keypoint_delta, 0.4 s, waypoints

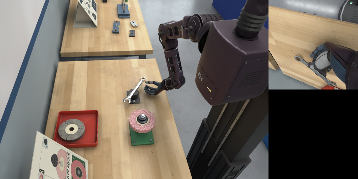R 119 891 934, -91 7 42, 6 100 -3, 18, tips 12 24 105, 17 54 105, 3 54 105, -11 56 102, -23 56 92. Base. Camera 940, 4 71 71, 100 -5 0

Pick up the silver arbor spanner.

R459502510507503513506494513t500500500i500499500
